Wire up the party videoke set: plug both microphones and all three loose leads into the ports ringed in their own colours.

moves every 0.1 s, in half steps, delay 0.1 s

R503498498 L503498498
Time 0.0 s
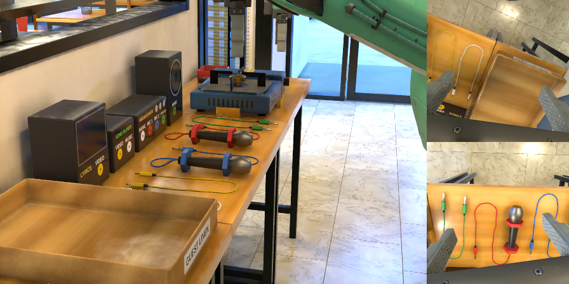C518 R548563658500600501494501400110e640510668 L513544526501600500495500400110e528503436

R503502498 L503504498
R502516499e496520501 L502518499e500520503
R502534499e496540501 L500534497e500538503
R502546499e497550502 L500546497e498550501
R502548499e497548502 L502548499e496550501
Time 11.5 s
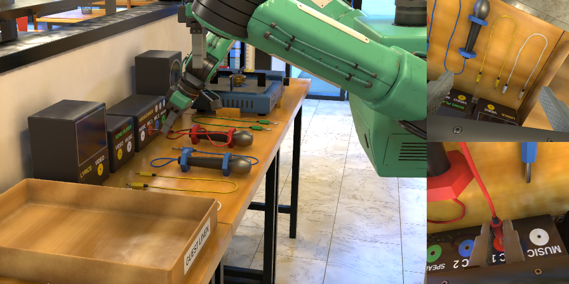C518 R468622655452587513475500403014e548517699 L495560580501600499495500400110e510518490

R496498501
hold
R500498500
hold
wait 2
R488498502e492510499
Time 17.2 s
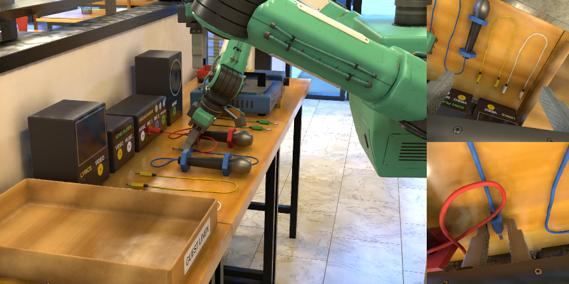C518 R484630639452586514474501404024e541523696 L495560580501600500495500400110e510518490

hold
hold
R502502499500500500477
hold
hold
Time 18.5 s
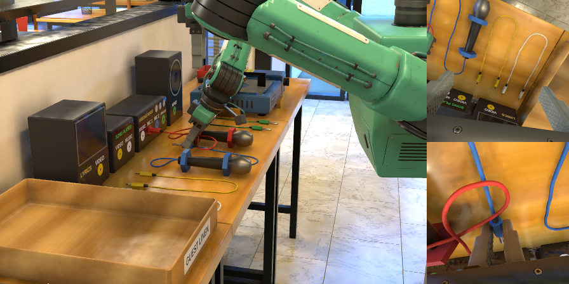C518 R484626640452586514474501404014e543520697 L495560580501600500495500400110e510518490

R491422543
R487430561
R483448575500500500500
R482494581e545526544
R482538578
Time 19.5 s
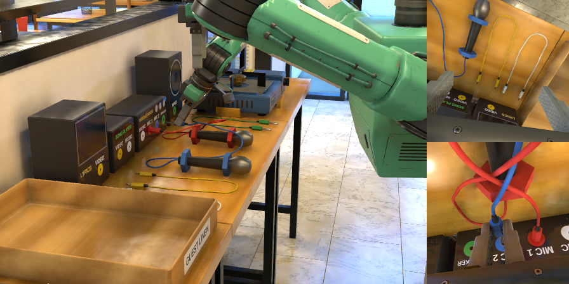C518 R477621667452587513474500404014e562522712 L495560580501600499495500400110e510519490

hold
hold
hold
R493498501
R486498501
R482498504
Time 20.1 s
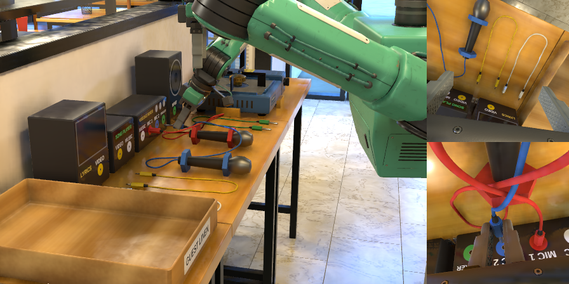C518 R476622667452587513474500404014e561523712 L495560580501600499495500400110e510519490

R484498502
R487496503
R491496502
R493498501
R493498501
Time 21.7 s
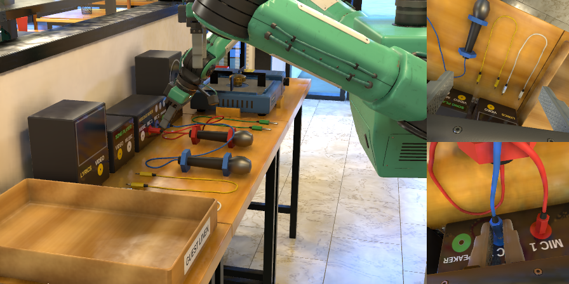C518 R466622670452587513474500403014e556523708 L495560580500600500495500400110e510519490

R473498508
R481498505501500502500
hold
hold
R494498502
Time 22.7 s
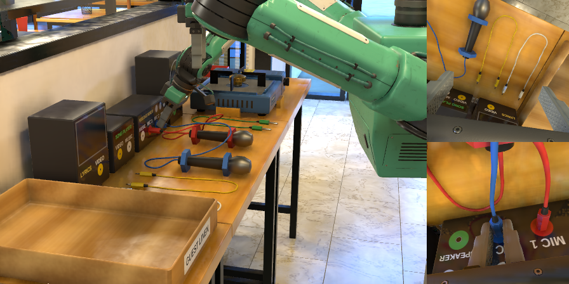C518 R464622670452587513474500403014e554522707 L495560580501600499495500400110e510519490

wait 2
R502496499501500502512
hold
R500496500
hold
R500498497500500500500
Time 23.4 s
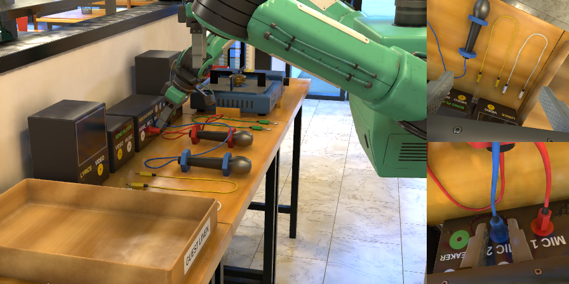C518 R464622671452587514474501403026e554522707 L495560580501600499495500400110e510518490

hold
hold
hold
R508488497
R515476496500498500500
R530458499500488500500
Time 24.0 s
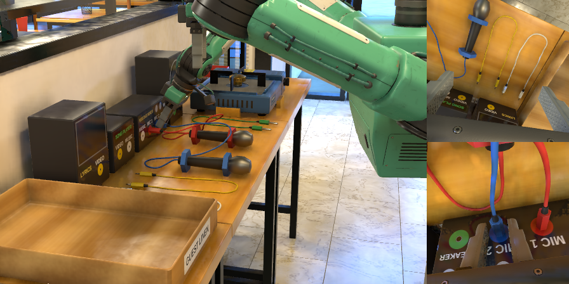C518 R464622670452587513474501403026e555522707 L495560580501600499495500400110e510519490

R542448505500474500500
R553452512500458500500
R558466518500444500500
R559480522500438500500
R557488524501438502500e599574557
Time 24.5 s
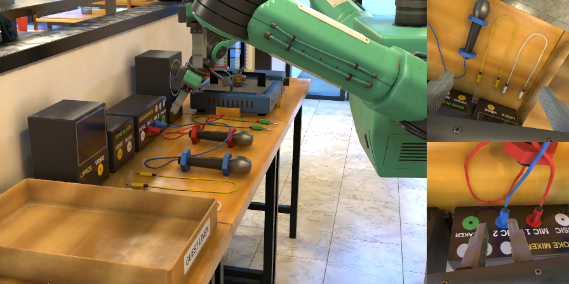C518 R475611673450587499503500400026e574523717 L495560580501600500495500400110e510519490

R556490522501438502500e591590550
R557494521500436500540e579596539
R557496521500436500540e569600529
R557496521501436502534
R559496522503436500500
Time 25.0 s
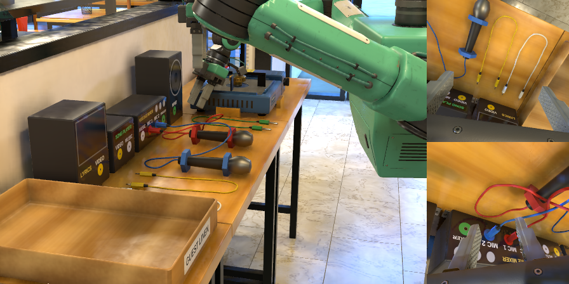C518 R490609679459586471557500418055e598547730 L495560580501600500495500400110e510519490

R559498522503438500500
R559498522503438500500
R558498525502438499500
R558500525502436499500
R560500524502436499500
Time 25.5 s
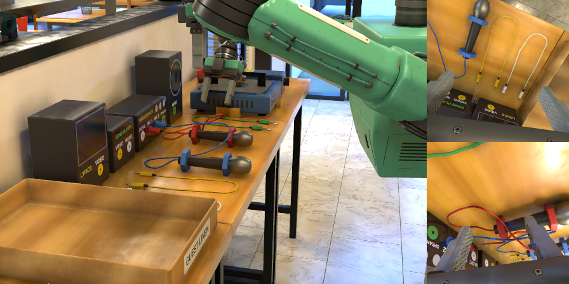C518 R505609685480586454592501461068e607566731 L495560580501600500495500400110e510519490

R560500524503436500500
R560502524503438500500
R560504524502438499500
R560506524500438500500
R559508522500436500500
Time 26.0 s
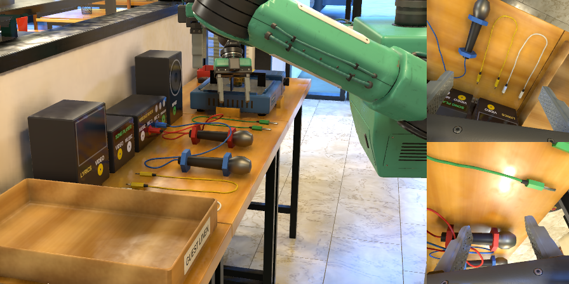C518 R520610692509586450598501518068e608569731 L495560580501600500495500400110e510519490

R560514521503436500500
R560522521503438500500
R557536521500440500500e504506499
R548548518500450500500e503496500
R534552511500466500500e503496500
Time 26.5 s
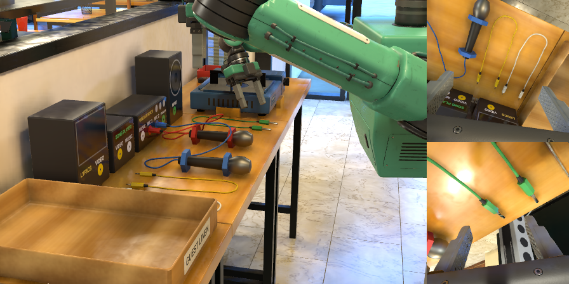C518 R535616698534587463573501568068e609572731 L495560580501600500495500400110e510519490

R519540505502482499500e500500500
R507522502e496492501
R502510499e496492501
Re498494501
hold
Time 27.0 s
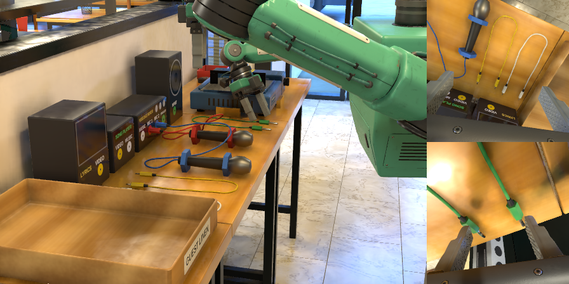C518 R539625700540586469561500579068e610572731 L495560580501600499495500400110e510519490

hold
R504496502500496500460
R508498507500488500500
R513500513501480502500
R516504518501474502500
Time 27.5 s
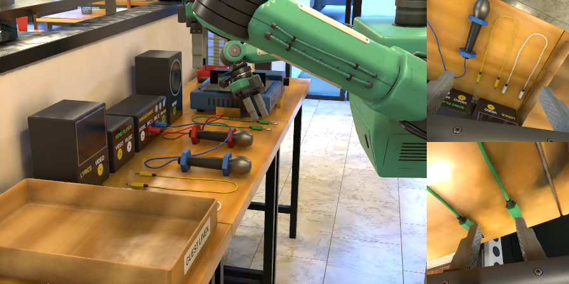C518 R540625701541586471558500582034e609572731 L495560580501600499495500400110e510519490

R518510519500470500500e497480502
R516518518500472500500e494476502
R512518511500482500500
R505514503
R503508500
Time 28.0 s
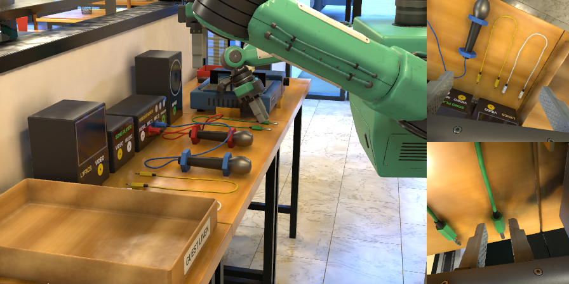C518 R543629705546586480538501592028e609570731 L495560580501600500495500400110e510519490

R502504499
hold
R502500499500500500472
hold
hold
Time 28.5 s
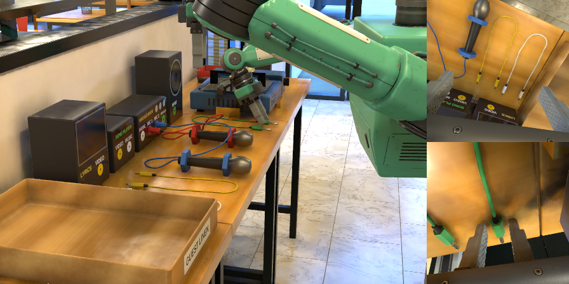C518 R543630706547586481538500593025e608568731 L495560580501600500495500400110e510519490

hold
hold
hold
R503492498
R503482498500502503500
R500462497500506503500
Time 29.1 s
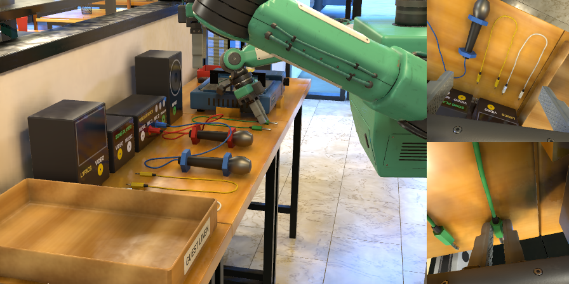C518 R543630706547586481538500593014e608568731 L495560580501600499495500400110e510519490

R495446497500514500500
R483438498500534497500
R470442498499554498500
R465456497500562500500
R465472497500564500500
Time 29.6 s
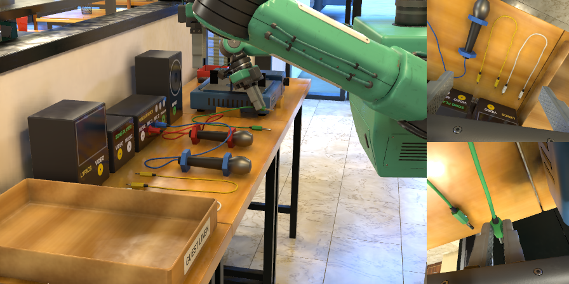C518 R539617706540586470559501581014e610573731 L495560580501600500495500400110e510519490

R465482497500564500500
R465486497500564500500e510520497
R465490497500564500500
R465492497500564500500
R465494497500564500500
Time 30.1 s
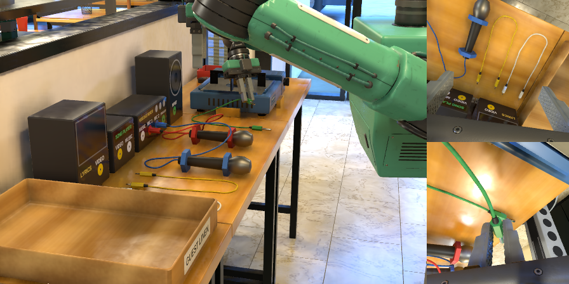C518 R529613705517587453594501535014e612579730 L495560580501600500495500400110e510519490

R465496497500566500500
R465496497500566500500
R465496497500564500500
R465498497500564500500e512518493
R465498497500564500500
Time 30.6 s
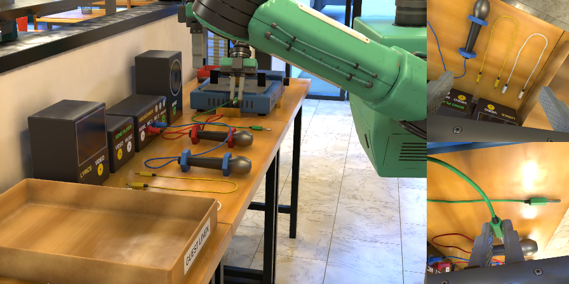C518 R519612705487587451597501476014e616590727 L495560580501600500495500400110e510519490

R465498497500564500500
R465500497500564500500
R465500497500564500500
R465500497500564500500
R465502497500564500500
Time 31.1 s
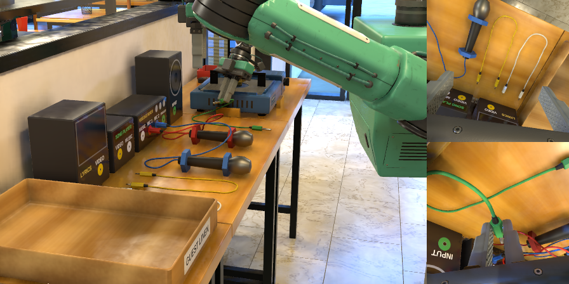C518 R509613705463587467567501426014e619593725 L495560580501600499495500400110e510519490

R465504497500564500500
R465508497500566500500e484466512
R465512497500566500500e478446517
R465522497500564500500e468426520
R462526497500562500500e453382524
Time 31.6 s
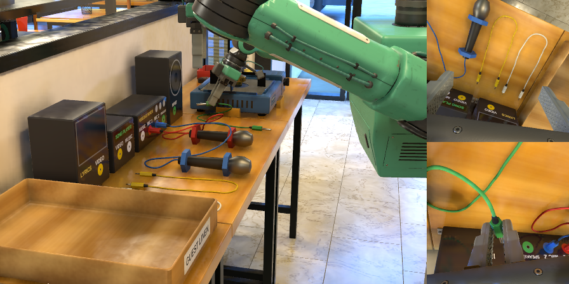C518 R499615704451587494514501401014e615586728 L495560580501600499495499400110e510519490

R460528501500552500500e434330519
R461522505500538500500e417314502
R471514505498520501500e434372491
R481506502e460438491
Re481478495
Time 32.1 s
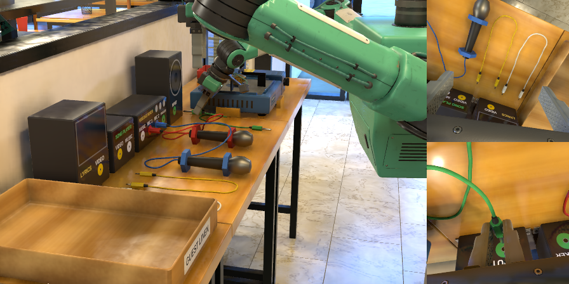C518 R489622705452587514474501403014e599550730 L495560580501600500495500400110e510519490

hold
hold
hold
hold
hold
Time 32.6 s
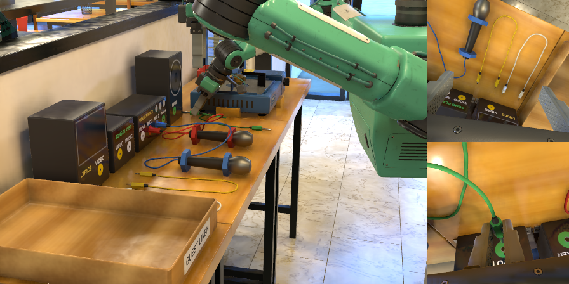C518 R487622705451586513474500403014e598548730 L495560580501600500495500400110e510519490

R503496500
hold
R503496500
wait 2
R496496501502502499500
R488494504500504497500
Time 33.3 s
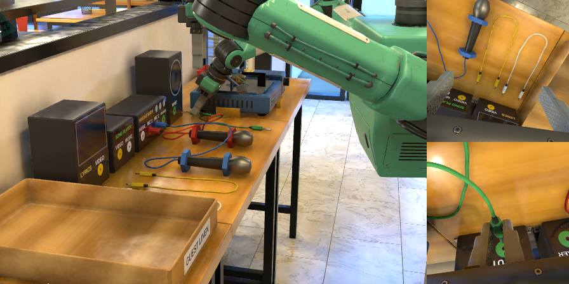C518 R487622706451586513474500403014e598549730 L495560580501600499495500400110e510519490

R482494504
R485496504
R490496503
R491496502
R493496501
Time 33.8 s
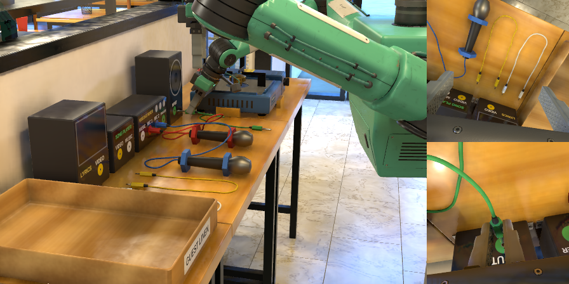C518 R484622707453587514472501404014e593542728 L495560580501600499495500400110e510519490

R493498501
R496498501
R496496501
hold
R498498501501500502500
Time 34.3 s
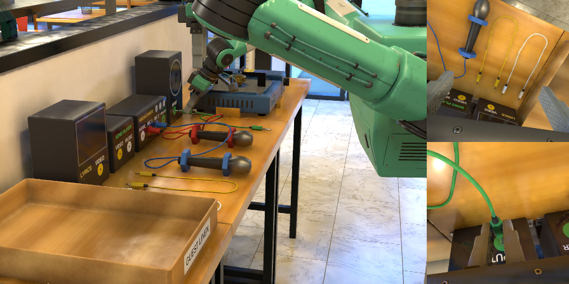C518 R482622707453587514473500404014e590540728 L495560580501600500495500400110e510519490

hold
hold
R490496503
R478496507
R472496510
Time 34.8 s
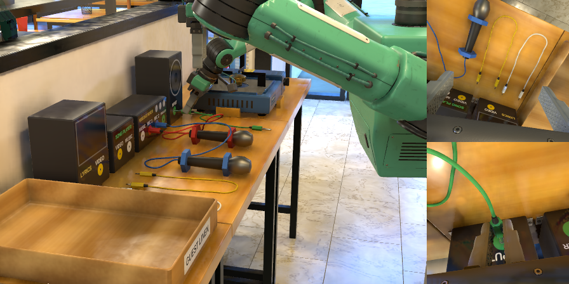C518 R480622708452587513473500404014e589540727 L495560580501600499495500400110e510519490

R472498510
R472498510
R469498512
R475496510
hold
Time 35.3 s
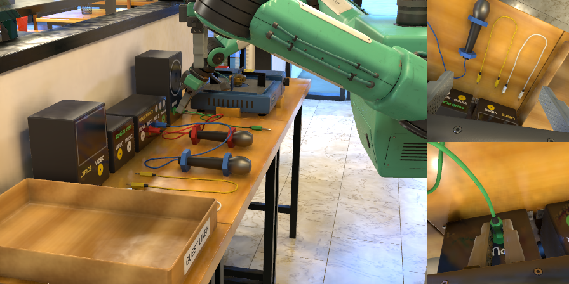C518 R475622709453588513473500404014e582536725 L495560580500600500495500400110e510519490

R487496506
hold
R487496506
R495496504
R503496500
R504496499
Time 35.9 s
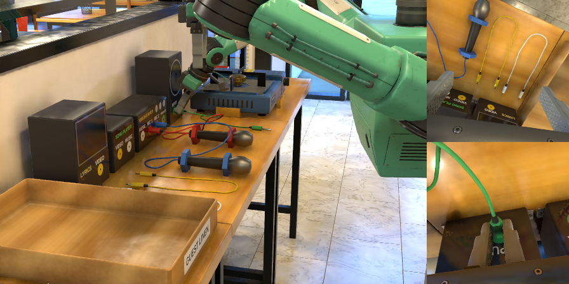C518 R475622709454588513473500404014e582536725 L495560580501600499495500400110e510519490

hold
hold
hold
R500496500501502502512
hold
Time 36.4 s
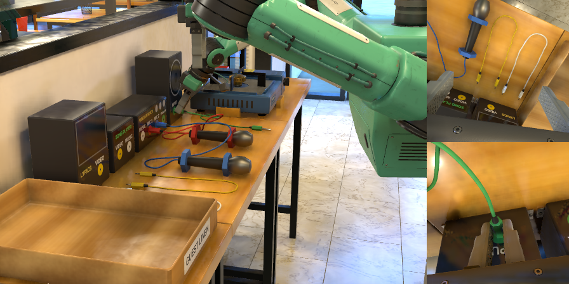C518 R475622709453587514473500404014e583536725 L495560580501600500495500400110e510519490

hold
R502496499500500500500
hold
hold
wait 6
R506488495500500500503
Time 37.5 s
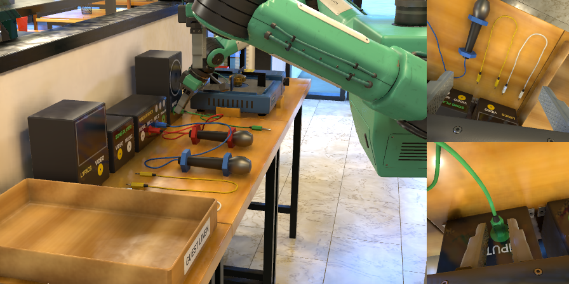C518 R475622709453587514472501404026e583536725 L495560580501600499495500400110e510519490

R515476493500498500500
R527458492500486500500
R537448489500474500500
R543456484500458500500e575570524
R543468484500444500500e571598522
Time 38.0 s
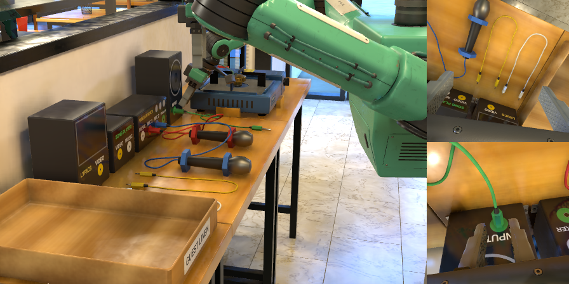C518 R480614708451587510482501402029e592540728 L495560580501600500495500400110e510519490

R543482484500438500500e564612516
R543486484498438501500
R545492482500438500500
R543494484501438502500
R543494484501436502500
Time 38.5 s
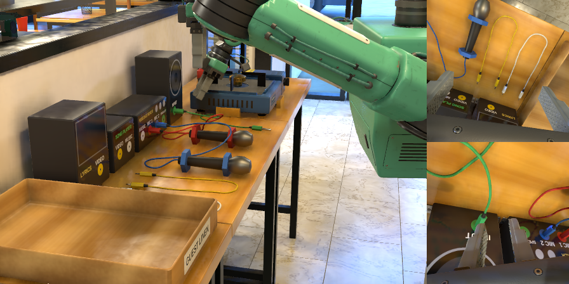C518 R491609704453587483535500406029e608570731 L495560580501600499495500400110e510519490

R544494485500436500500
R544496485500438500500
R544496485500438500500
R543496484501438502500
R543496484501438502500
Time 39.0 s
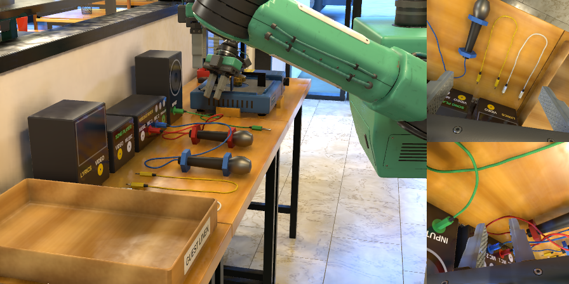C518 R502609700470586460580500441029e610580730 L495560580501600500495500400110e510519490

R545498482500438500500e489458506
R546498484502438499500
R546500484502438499500
R544500485500436500500
R544500485498438501500
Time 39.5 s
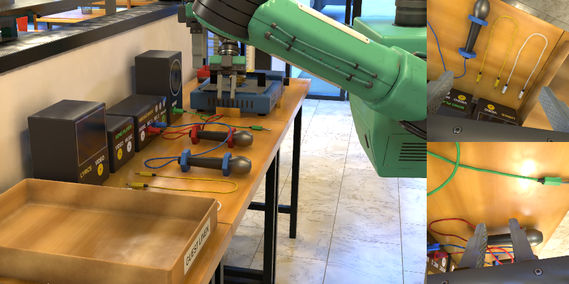C518 R513609697497587450600500494029e608571731 L495560580501600499495500400110e510519490

R547500486501438502500
R547504486501438502500e476426496
R544504485500438500500e473438496
R546508484500438500500e475450494
R546514484500438500500e475458494
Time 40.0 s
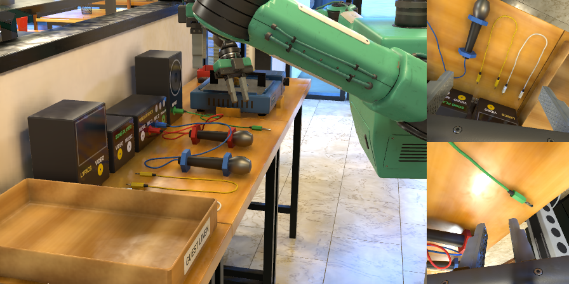C518 R524610693524587456587500549029e603554731 L495560580501600499495499400110e510519490

R546522484500438500500e475466494
R542532485500440500500
R535544490501450502500
R527550492501464502500
R516540495498482501500
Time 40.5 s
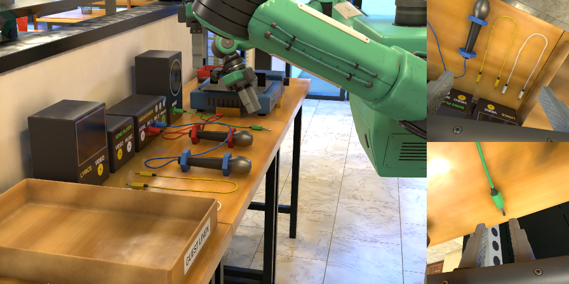C518 R535618690544586475550500587029e597546729 L495560580501600500495500400110e510519490

R506524498
R502510499
hold
hold
hold
R500508500
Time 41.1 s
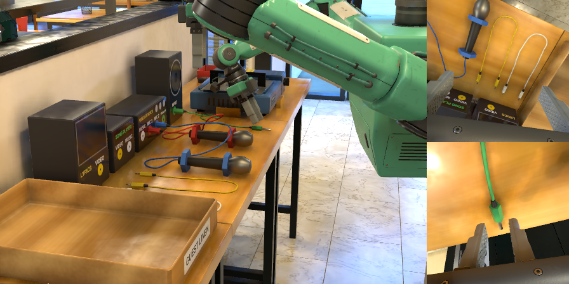C518 R536625689545586478543501590029e595546729 L495560580501600500495500400110e510519490

R498520501502498499500
R498524501
R500522500
R503512500
R502504499
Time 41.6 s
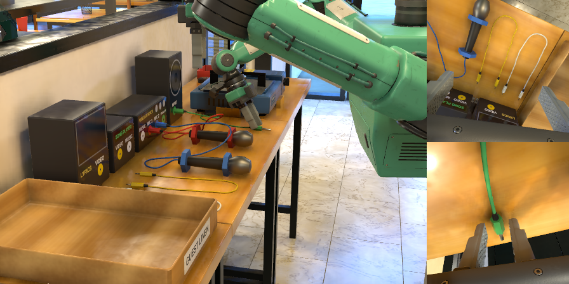C518 R536630689546586479542500591029e591544728 L495560580501600500495500400110e510519490

hold
hold
hold
R503500498500500503471
hold
